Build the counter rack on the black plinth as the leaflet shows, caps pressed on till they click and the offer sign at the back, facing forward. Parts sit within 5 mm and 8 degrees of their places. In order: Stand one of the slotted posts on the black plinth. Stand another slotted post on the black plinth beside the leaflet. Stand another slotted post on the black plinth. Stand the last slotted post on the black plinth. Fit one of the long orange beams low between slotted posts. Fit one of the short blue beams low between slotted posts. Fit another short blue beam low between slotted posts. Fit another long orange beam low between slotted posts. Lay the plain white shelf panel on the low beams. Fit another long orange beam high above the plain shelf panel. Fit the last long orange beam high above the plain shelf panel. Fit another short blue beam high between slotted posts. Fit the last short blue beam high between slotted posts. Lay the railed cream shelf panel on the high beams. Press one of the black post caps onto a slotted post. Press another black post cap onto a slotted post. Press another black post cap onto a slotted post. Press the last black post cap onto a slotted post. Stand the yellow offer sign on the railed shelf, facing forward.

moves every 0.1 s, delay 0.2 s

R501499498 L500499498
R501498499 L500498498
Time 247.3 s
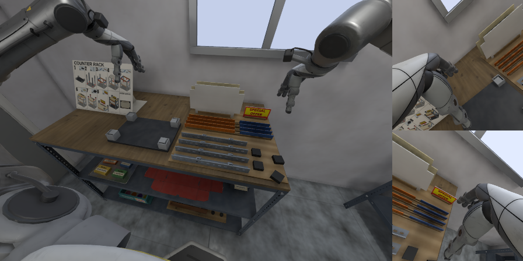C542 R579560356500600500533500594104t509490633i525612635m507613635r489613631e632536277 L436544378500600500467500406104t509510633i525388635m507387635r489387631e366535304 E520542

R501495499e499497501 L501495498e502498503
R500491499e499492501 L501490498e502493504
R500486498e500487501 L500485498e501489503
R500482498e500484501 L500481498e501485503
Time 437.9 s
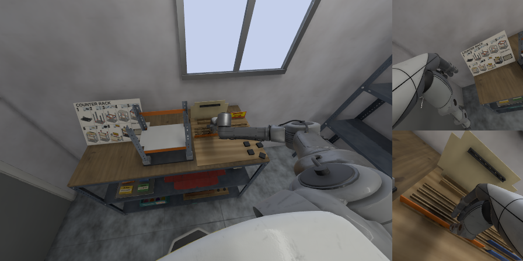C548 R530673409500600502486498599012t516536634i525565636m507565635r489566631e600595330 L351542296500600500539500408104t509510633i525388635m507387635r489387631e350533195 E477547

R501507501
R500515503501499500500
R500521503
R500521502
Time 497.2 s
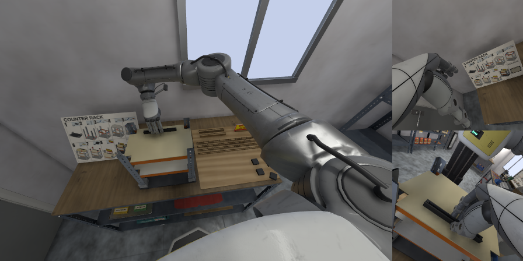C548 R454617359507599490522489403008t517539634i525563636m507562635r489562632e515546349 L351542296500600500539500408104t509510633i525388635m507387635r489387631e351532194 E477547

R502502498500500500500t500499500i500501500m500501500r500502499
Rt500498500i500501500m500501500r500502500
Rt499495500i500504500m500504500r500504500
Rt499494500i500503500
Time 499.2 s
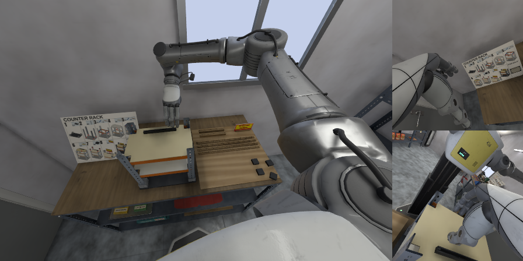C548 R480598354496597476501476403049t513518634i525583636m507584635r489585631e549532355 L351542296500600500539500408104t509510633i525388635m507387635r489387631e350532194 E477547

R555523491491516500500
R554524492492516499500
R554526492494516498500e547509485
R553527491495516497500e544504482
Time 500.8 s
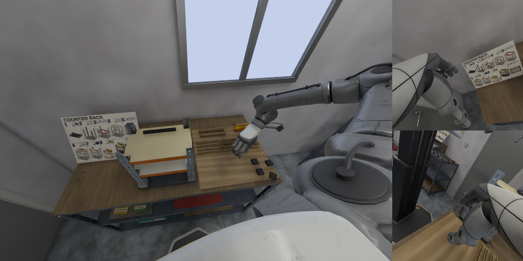C548 R559642342487595473419474447050t513518634i525584636m507584635r489585631e621541324 L351542296500600500539500408104t509510633i525388635m507387635r489387631e350533194 E477547

R545534493509516493500
R544534493509515493500e509499487
R542534493509514493500e506503492
R538534494509513494500e507508491
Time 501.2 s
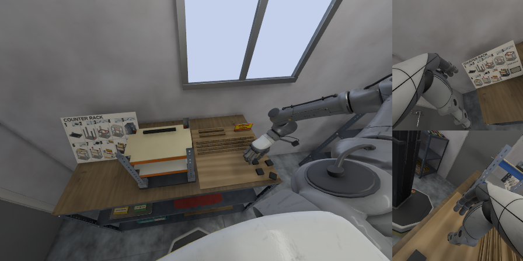C548 R580658340493599487406489469050t513518634i525584636m507584635r489585631e628540316 L351542297500600500539500408104t509510633i525388635m507387635r489387631e349533195 E477547

R532532495508510496500e508516491
R523526496506506497500e506518494
R514518498e503513497
R505508499
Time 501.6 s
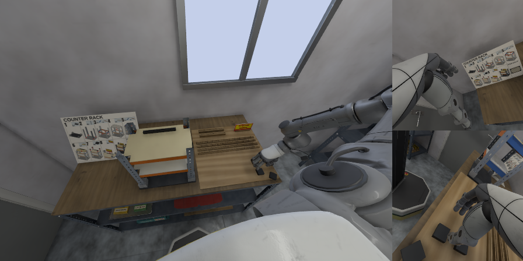C548 R593670339499600498401498483050t513518634i525584636m507584635r489585631e631543312 L351542297500600500539500408104t509510633i525388635m507387635r489387631e349533195 E477547

hold
hold
hold
hold
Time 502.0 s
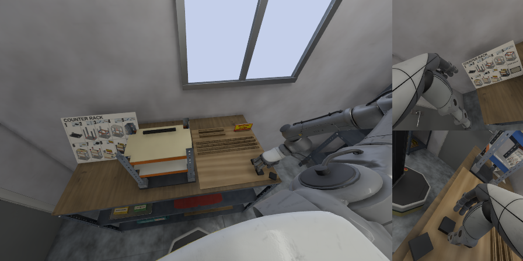C548 R597676339500600500401500485050t513518634i525584636m507584635r489585631e632547311 L351542297500600500539500408104t509510633i525388635m507387635r489387631e349533195 E477547

hold
R499499499
R498499499
hold
hold
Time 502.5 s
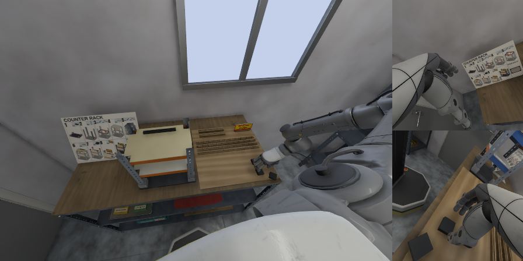C548 R597676339500600500401500485050t513518634i525584636m507584635r489585631e632547311 L351542297500600500539500408104t509510633i525388635m507387635r489387631e349533195 E477547

hold
R500507499500501500500
R499515500e500517502
R499521500500501500500e500523500 Le499504503
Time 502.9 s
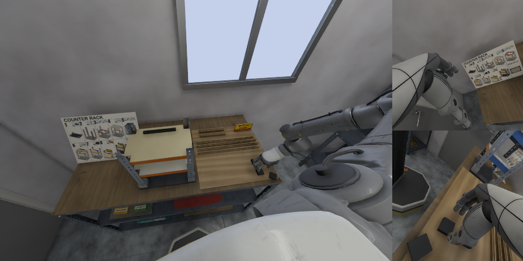C548 R596676339500600501401500485050t513518634i525584636m507584635r489585631e632547311 L351542297500600500539500408104t509510633i525388635m507387635r489387631e349533195 E477547

R499521499e500524499
R499518499e500520499
R500514499
R500508498
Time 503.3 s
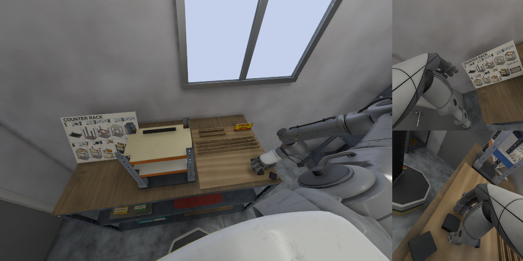C548 R596683339500600500401500486050t513518634i525584636m507584635r489585631e632554311 L351542297500600500539500408104t509510633i525388635m507387635r489387631e349533195 E477547

R500502499
R500500499500500500500
Rt500502500i500498500m500498500r500498500
Rt501506500i500495500m500495500r500495500
Rt501509500i500491500m500492500r500491500
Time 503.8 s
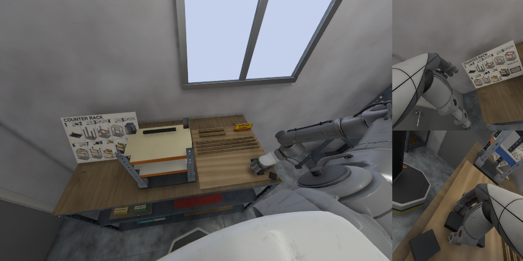C548 R596687339500600500401500486050t513518634i525583635m507584635r489585631e632559312 L351542297500600500539500408104t509510633i525388635m507387635r489387631e349533195 E477547

Rt502511500i500495500r500493500
Rt501504500i499495500m500495500r500495500
Rt500500499m500498500r500495500
Rt500506498i499496499m500498499r500495500
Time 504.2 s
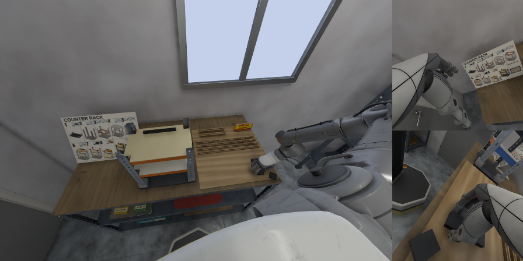C548 R596687339500600500401500486036t514524634i525576636m507576635r489576631e632558312 L351542297500600500539500408104t509510633i525388635m507387635r489387631e349533195 E477547

Rt501513497i499493498m500497499
Rt501518496i499491497m500496498
Rt501516497
R501499499t501516497i500491498m499495499
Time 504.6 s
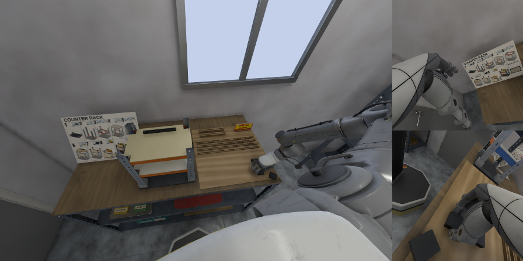C548 R596687339500600500401500486033t515526634i525575635m507575635r489571631e632559312 L351542297500600500539500408104t509510633i525388635m507387635r489387631e349533195 E477547

R500494499t501515497
R500489499t500515496i499490498
R500482499t500515496m500494498e505488493
R500478499t500515496
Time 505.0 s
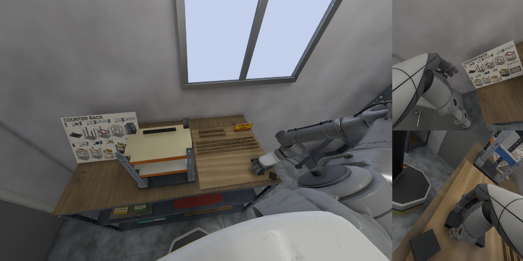C548 R596686339500600500401500486032t515527634i525575635m506576635r489570631e632558311 L351542297500600500539500408104t509510633i525388635m507387635r489387631e349533195 E477547

R500476498t500515496
R500478499t500515496
R500486499t500515496
Rt500515496
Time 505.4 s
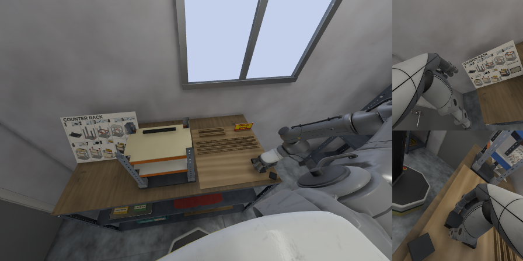C548 R596679339500600500401500486032t515527634i525575635m506575635r489570631e634551308 L351542297500600500539500408104t509510633i525388635m507387635r489387631e349533195 E477547

Rt500515496
Rt500515496
Rt500515496
R500499499t499515496
